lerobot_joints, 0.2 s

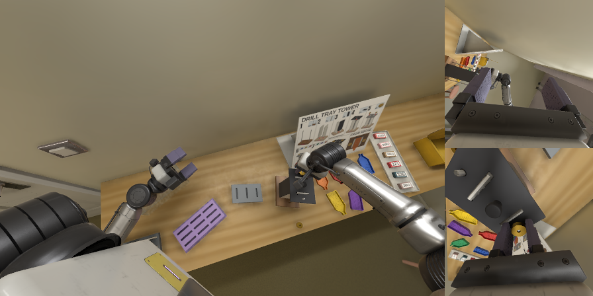R joints 76 27 -107 84 -101 65 -118, 540 -135 194, 0 0 -100, 0 100 0, 26. L joints -44 1 9 139 90 -20 24, 293 235 317, 96 -26 4, 3 27 96, 94. Torso joints 683. Base. Camera 208 33 868, 32 22 -92, 56 -83 0
{"right_j1.pos": 75.9, "right_j2.pos": 27.2, "right_j3.pos": -107.3, "right_j4.pos": 84.5, "right_j5.pos": -101.2, "right_j6.pos": 65.4, "right_j7.pos": -118.4, "right_grip.pos": 28, "left_j1.pos": -44.3, "left_j2.pos": 1.5, "left_j3.pos": 9.1, "left_j4.pos": 139.0, "left_j5.pos": 90.0, "left_j6.pos": -20.2, "left_j7.pos": 24.4, "left_grip.pos": 100, "t1.pos": 682.9, "forward.pos": 0.0, "left.pos": 0.0, "turn_left.pos": 0.0}

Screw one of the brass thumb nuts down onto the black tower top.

{"right_j1.pos": 74.5, "right_j2.pos": 27.6, "right_j3.pos": -105.2, "right_j4.pos": 84.5, "right_j5.pos": -102.5, "right_j6.pos": 66.8, "right_j7.pos": -91.7, "right_grip.pos": 25, "left_j1.pos": -44.3, "left_j2.pos": 1.5, "left_j3.pos": 9.1, "left_j4.pos": 139.0, "left_j5.pos": 90.1, "left_j6.pos": -20.2, "left_j7.pos": 24.4, "left_grip.pos": 100, "t1.pos": 682.9, "forward.pos": 0.0, "left.pos": 0.0, "turn_left.pos": 0.0}
